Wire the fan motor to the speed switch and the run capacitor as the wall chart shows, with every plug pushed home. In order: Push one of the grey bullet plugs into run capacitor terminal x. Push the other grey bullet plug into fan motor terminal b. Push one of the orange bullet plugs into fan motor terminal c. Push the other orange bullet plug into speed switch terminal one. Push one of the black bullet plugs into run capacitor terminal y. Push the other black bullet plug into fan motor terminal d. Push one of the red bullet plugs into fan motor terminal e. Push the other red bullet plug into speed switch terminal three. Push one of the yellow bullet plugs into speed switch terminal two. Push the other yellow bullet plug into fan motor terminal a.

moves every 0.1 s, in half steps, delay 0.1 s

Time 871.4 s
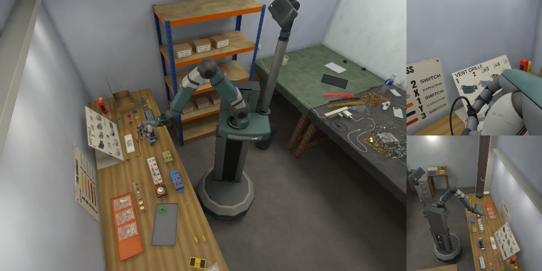C548 R407744467451568446420490560002t518534606i519557608m506544566e504639485

R550568548492512500500
R548572558494514500500
R548576562494516500500
R548578562494516500500
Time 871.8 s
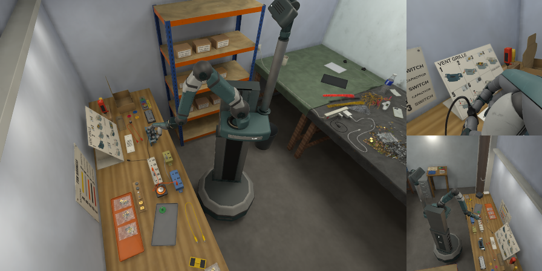C548 R417759478446566447427494568002t518534606i519557607m506544567e496645489

R546580556494516500500
R542582550494514500500
R536584543496512502500
R533584537496510502500
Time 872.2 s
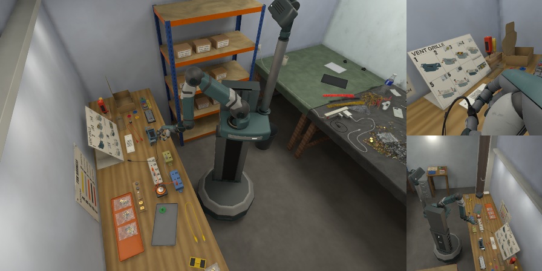C548 R426777489440563451434496575002t518534606i519557607m506544567e484659494

R529580531496510500500
R527576527498508500500
R523568523498508502500
R519562519498506500500
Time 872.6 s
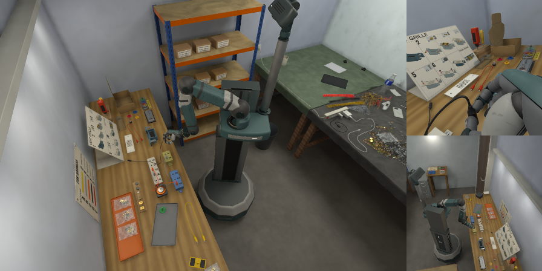C548 R432793495437562453439498579002t518534606i519557607m506544567e475676499

R514556513498504500500
R508550508
R504542504
R502536502
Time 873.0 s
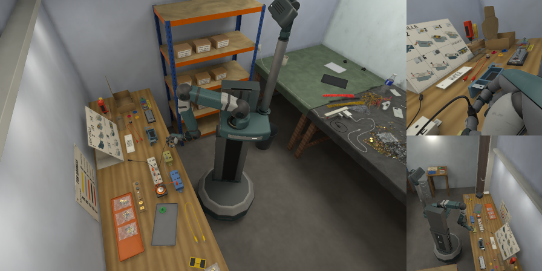C548 R434804496436561454441498581002t518534606i519557607m506544567e471688500

R500520502
R500506502500500500500
hold
hold
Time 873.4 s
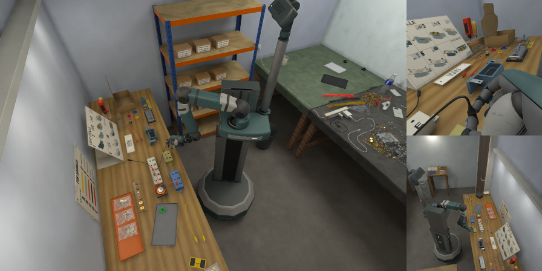C548 R434806497436561454441498581002t518534606i519557607m506544567e471690501

hold
R500508500
R500514500
R500512500
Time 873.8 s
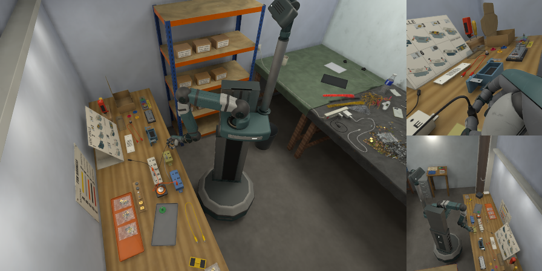C548 R434808497436561454441498581002t518534606i519557607m506544567e470692501

hold
hold
hold
hold
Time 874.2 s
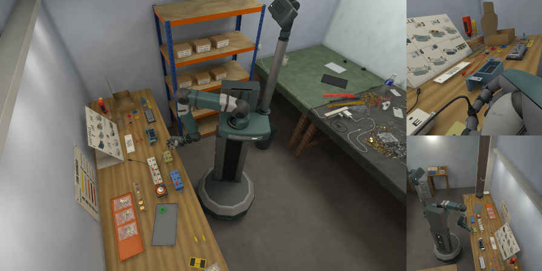C548 R434809497436561454441498581002t518534606i519557607m506544567e470693501

hold
hold
hold
hold
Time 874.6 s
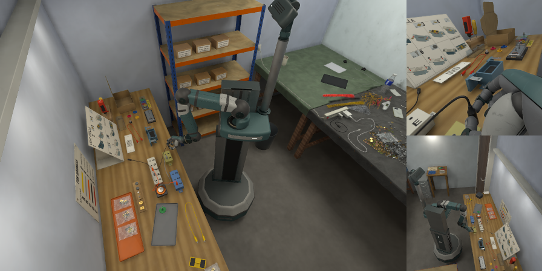C548 R434809497436561454441498581002t518534606i519557607m506544567e470693501

hold
hold
hold
hold
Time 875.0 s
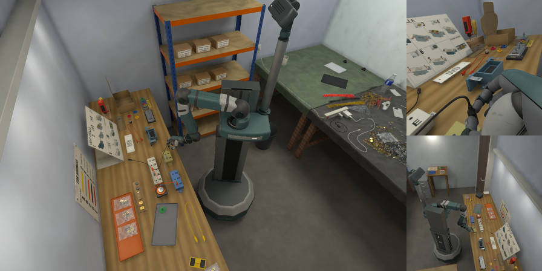C548 R434809497436561454441498581002t518534606i519557607m506544567e470693501

hold
hold
hold
hold
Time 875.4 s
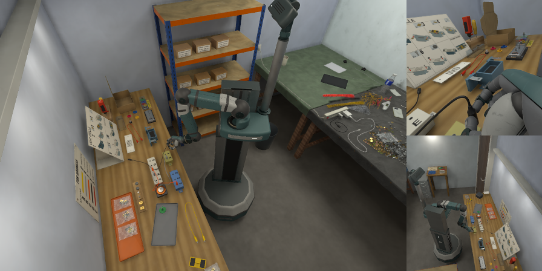C548 R434809497436561454441498581002t518534606i519557607m506544567e470693501

hold
hold
hold
hold
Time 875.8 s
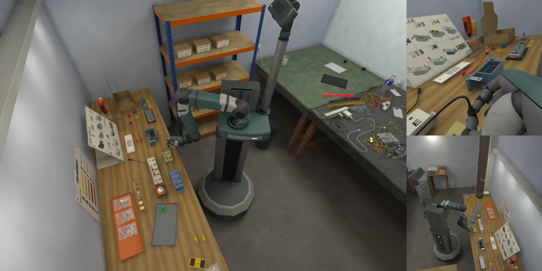C548 R434809497436561454441498581002t518534606i519557607m506544567e470693501

hold
hold
hold
hold
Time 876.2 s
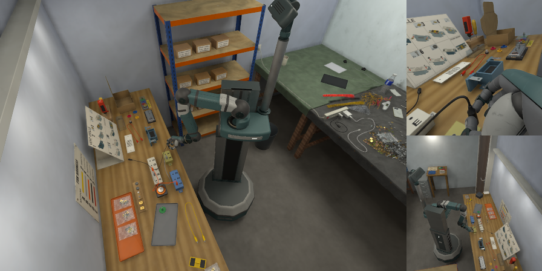C548 R434809497436561454441498581002t518534606i519557607m506544567e470693501

Rt500503499i500495498
Rt501506497i501493496m500500499
Rm500501498
Rt501507497i502492496
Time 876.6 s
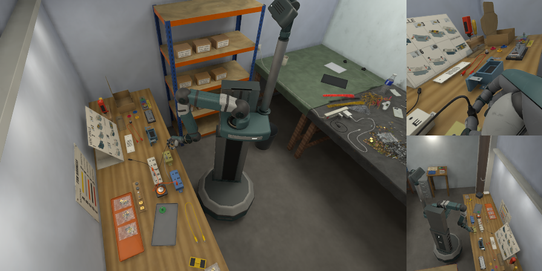C548 R434809497436561454441498581002t518534606i519557608m506544565e470693501

Rm500501498
Rt500507497m500500498
hold
hold
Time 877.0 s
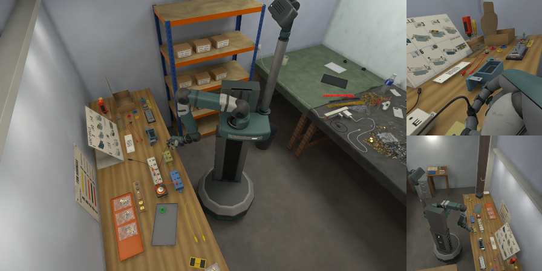C548 R434809497436561454441498581002t518534606i520556608m506545563e470693501

hold
hold
hold
hold
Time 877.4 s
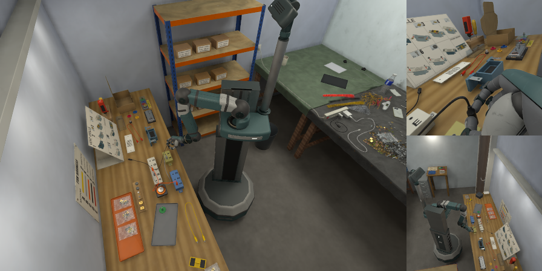C548 R434809497436561454441498581002t518534607i520556608m506545563e470693501

hold
R490504492500498500500
R483508483498496500500
R477510479498496500500
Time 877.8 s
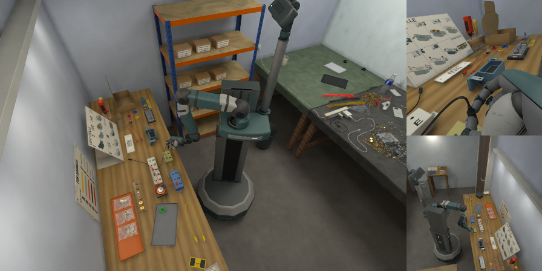C548 R432809495436561453440499580002t518534607i520556608m506545563e470693499

R473510477498494500500
R475510475498494500500
R479512477
R487516485500496500500
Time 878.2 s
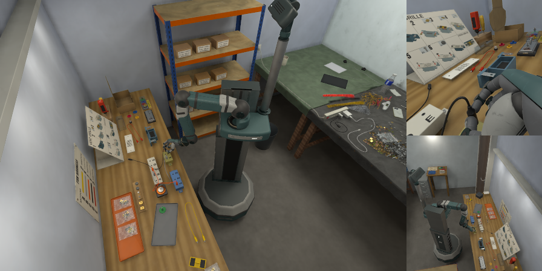C548 R427812490438560450437500578002t518534607i520556608m506545563e469695496

R492516494
R498514498
R500512500
R500510500
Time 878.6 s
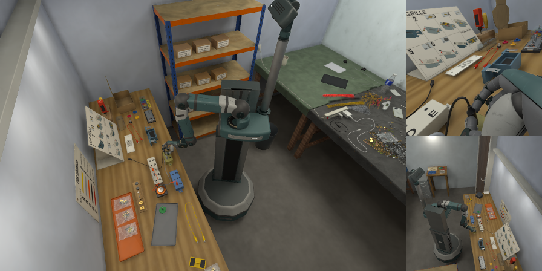C548 R426815489438560450436500577002t518534607i520556608m506545563e469698495

R500510500
R500510500
R500510500t501509496i500491495
Rt501511495i501490494
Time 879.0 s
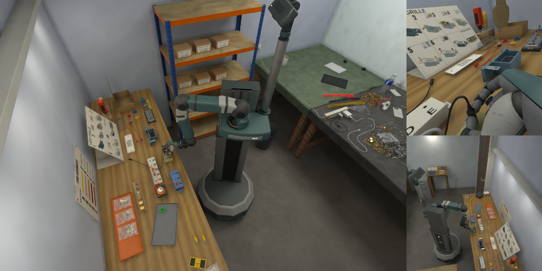C548 R426816489438560450436499577002t519534606i519557608m506545563e469700495

R502506500t501512494i502488493
Rt501514493i503487492
Rt500515492i502486491
Rt500516492
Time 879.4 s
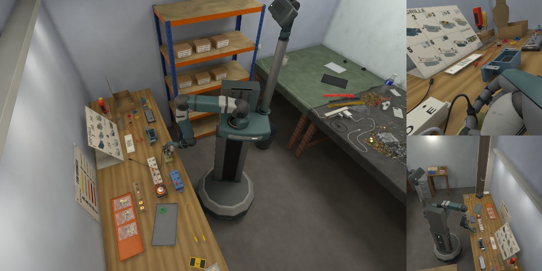C548 R426816489438560450436499577002t520534607i519556608m506545563e469700495

hold
hold
hold
hold
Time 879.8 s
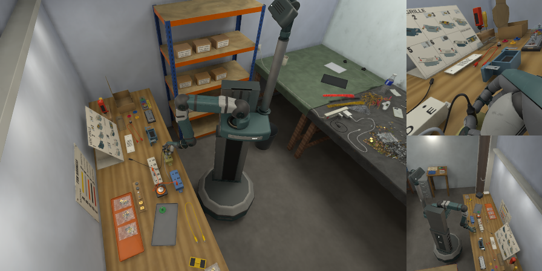C548 R426816489438560450436499577002t520534607i519557608m506545563e469700495

hold
R502504498
R504504496
R502504500
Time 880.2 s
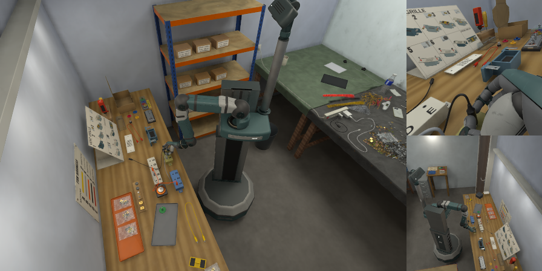C548 R426816489438560449436499577001t519534607i519557608m506545563e469700495

R500504502
R500504500
R502504498498500500500
hold
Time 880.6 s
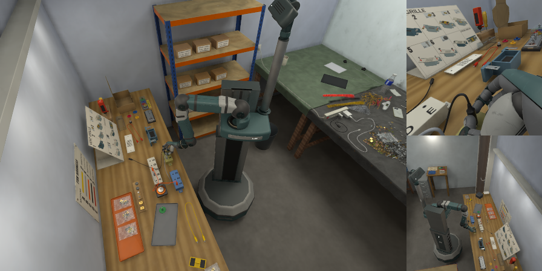C548 R426816489438560449437500577001t520534607i519557608m506545563e469700495

R502504498500500500500
hold
hold
hold
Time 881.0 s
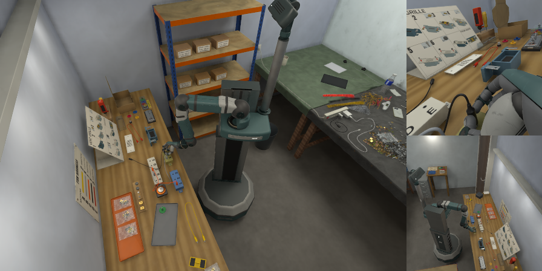C548 R426816489438560449436499577001t520534607i519557608m506545563e469700495

hold
R502504500500500500500t500521486i504480485
R502504500500500506500t501523485i505479484
R502504500502500512500i505478484
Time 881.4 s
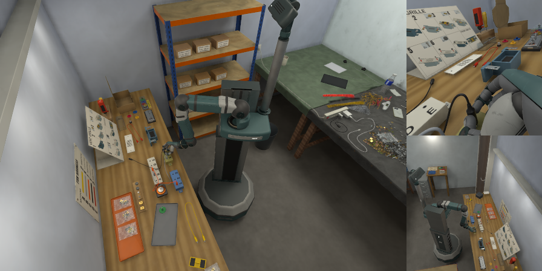C548 R426816489437559450437498577001t520534607i519557608m506545563e469701495

R502506498
R502512498
R502516498500500500500t500524484
R502518498
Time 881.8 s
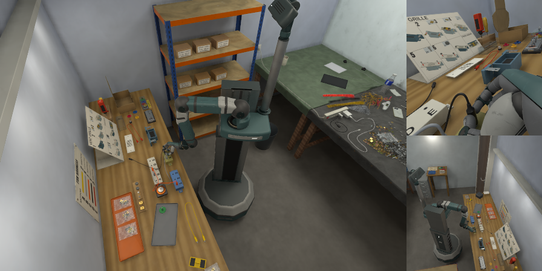C548 R425817489434556450437495577001t521535607i519557608m506545563e468704495

R504520498
R504522498
hold
hold
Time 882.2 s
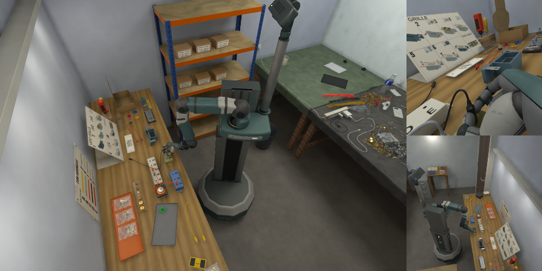C548 R425818489434556450437494577000t523536606i519557608m506545563e468705495

R506514498506496500500
R504510498514494505500
R504506498518492507500
R504504498516494507500
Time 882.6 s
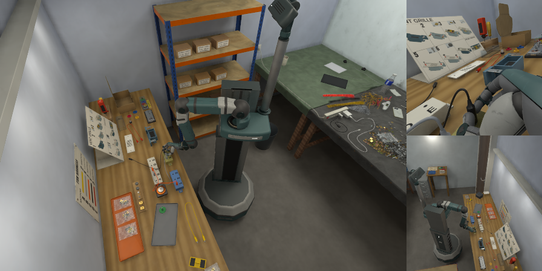C548 R426818489434558452434486574000t523536606i518557608m506545563e468707495

R502506498510496504500
R502510498
R502514500
R502518500
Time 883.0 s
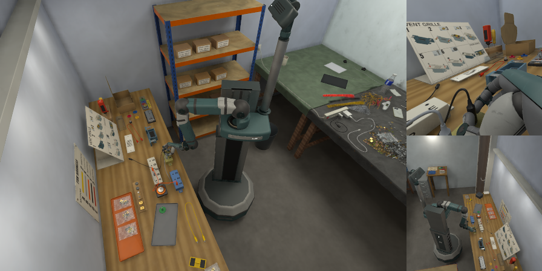C548 R426818489433558454433481572000t523536606i518557608m506545563e468708495

R502522500
R502522498
R502518498
R500518498t498521485i505478485
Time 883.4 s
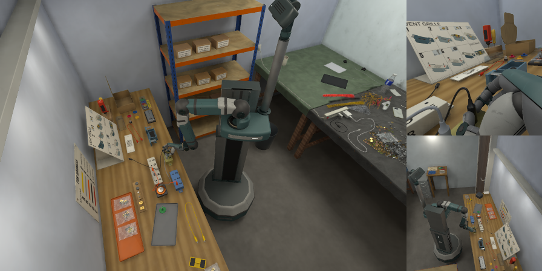C548 R426819489433558454433481572000t524537606i519557608m506545563e468709495

R502518498
R506518498
R506516500
R504516502
hold
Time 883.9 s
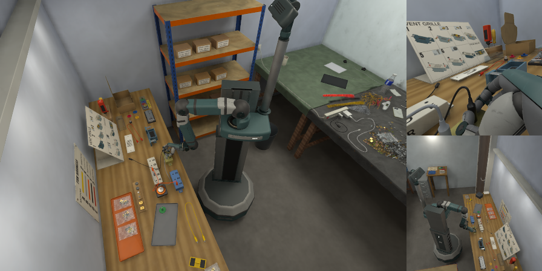C548 R426819489433558454433480572000t525537605i519557608m506545563e468709495

R502516500
hold
hold
R502506498t497516490i504483489
R502500500t498506497i501493497
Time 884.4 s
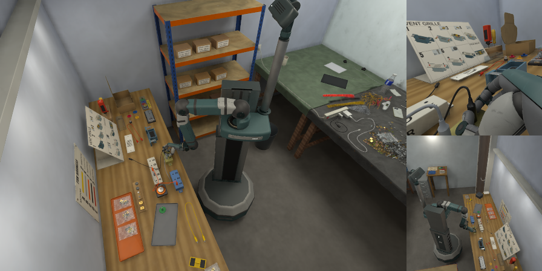C548 R426819489433559454433481572000t525537605i519557608m506545563e468709495

R502498500t500499500i500501500
Rt501497501i500503500
Rt501495501i500505500
Rt496493500i499507499m500499505
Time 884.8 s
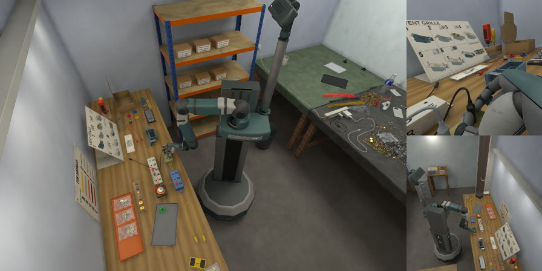C548 R426819489434559454433481572005t526532606i518561608m506545563e468709495

Rt494495501i499506500m500498507
Rt494498500i499503500m500499507
Rt496500500m500500506
Rt496500500i500499500m500501504
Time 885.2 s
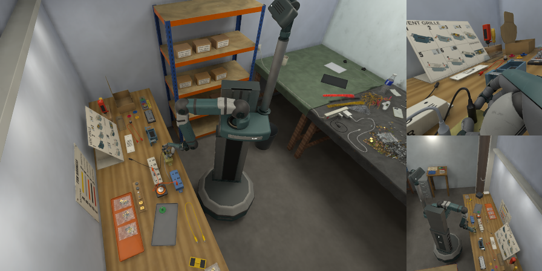C548 R426819489434559454433482572010t521529606i517565608m506543571e468708495

R502494500t495497500i500502500
R502482500t495496500m500500502
R504470502t496496500m500500501
R508458504500502502500t499499500
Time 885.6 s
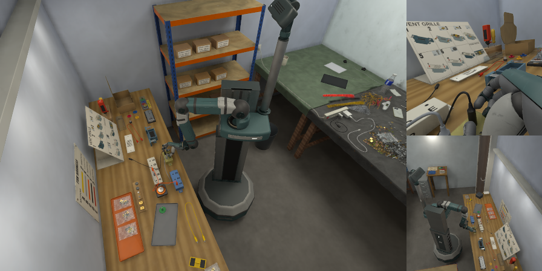C548 R426815489434559454433482572014t516526606i517567608m506543574e468705495

R514454509t501500500
R519454515500504500500t502501500
R521452515500504500500
R518446513
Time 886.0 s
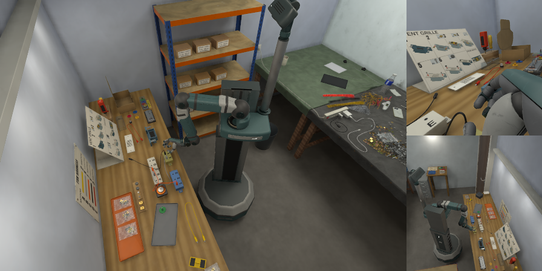C548 R430805492432559455435482574014t517526606i517567608m506543574e469695497

R508446506504500500500
R492450504510496498500
R476460499516492495500
R462474497524488493500
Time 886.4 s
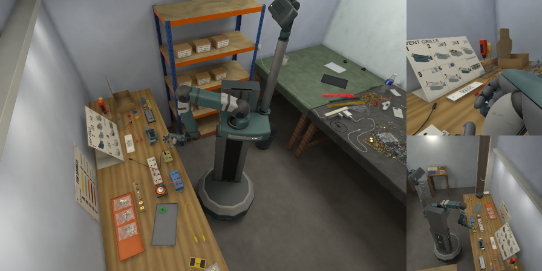C548 R429795493434563458433478571014t517526606i517567608m506543574e472683498

R454484494528486493500
R450490494530484493500
R448492494532484493500
R448492496532482491500
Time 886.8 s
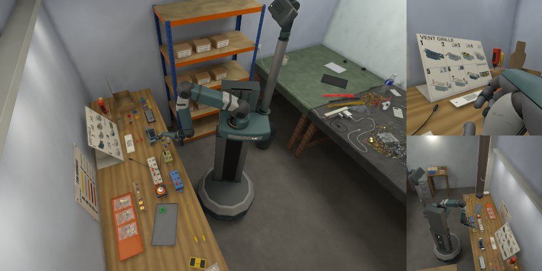C548 R419793492442574467425467557014t517526606i517567608m506543574e474677496

R448492496532482491500
R448494494532482493500
R450496494532482493500
R450496494532482493500
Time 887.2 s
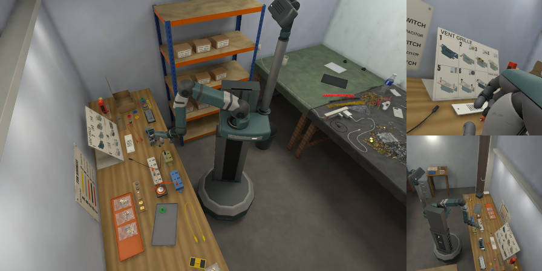C548 R408792492450584479416460537014t517526606i517567608m506543574e476674494

R450496492530482493500
R448498492530482493500
R448498494532480493500
R450498494532480493500
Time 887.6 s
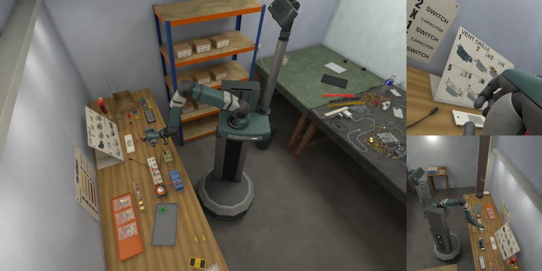C548 R397792491457590493410458515014t517526606i517567608m506543574e475674493

R450498492530480493500
R450500492530480495500
R450502492530480495500
R452502492530480495500
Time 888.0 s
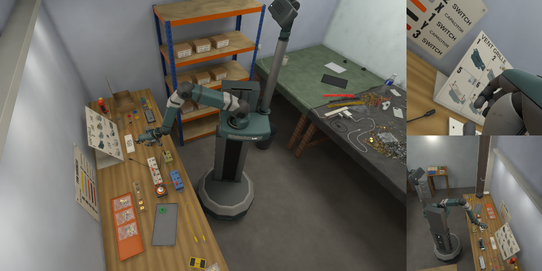C548 R387792490461592508408462493014t517526606i517567608m506543574e474676491

R454508490530480495500
R456516490530478495500
R458522492530478495500
R462528493530478495500
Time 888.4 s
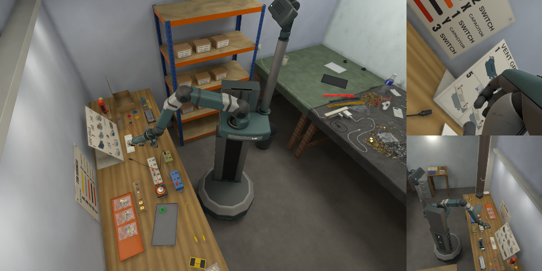C548 R376796489462589524410471467014t517526606i517567608m506543574e472683489

R462532493528478495500
R462532491528478497500
R462532491528478497500
R464532493528478495500
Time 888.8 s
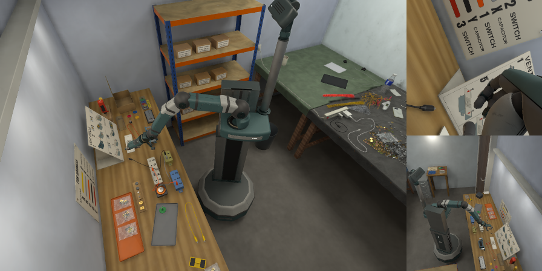C548 R369802488461585535415481450014t517526606i517567608m506543574e469693488

R464534493528478495500
R466534493528478497500
R470538493524480499500
R476542493518484499500
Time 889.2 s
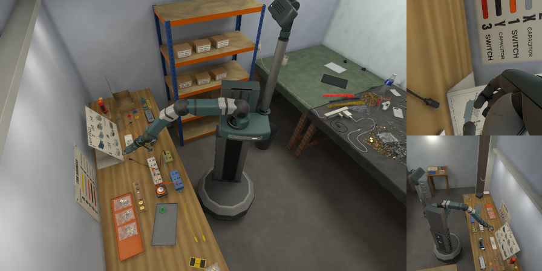C548 R361809487457578545424495435014t517526606i517567608m506543574e468706486

R484544495512490498500
R492540498506494500500
R496528498
R500512498
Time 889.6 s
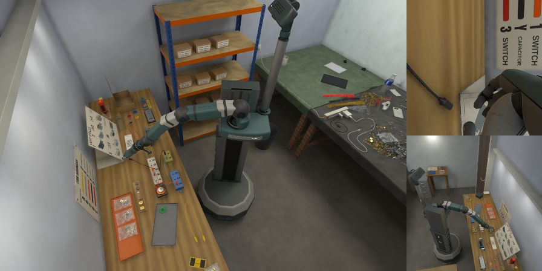C548 R359817487455575548427500431014t517526606i517567608m506543574e469718486

R500504498500500500500
R500500500
hold
R504506496
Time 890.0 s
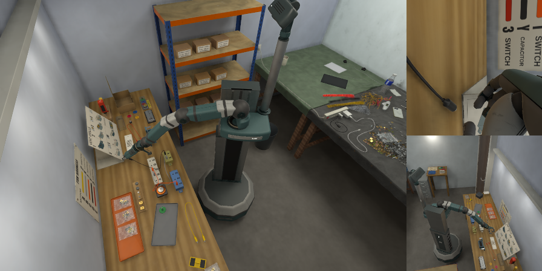C548 R359818487455575548427500431014t517526606i517567608m506543574e469718486

R510520490500498500500
R512532488
R508536492
R504532496
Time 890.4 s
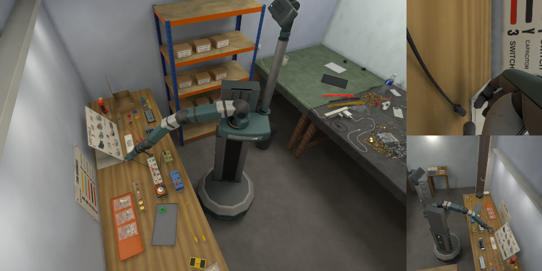C548 R361823485455575547428500431014t517526606i517567608m506543574e469723485

R502528498
R500518498
R500508500
hold
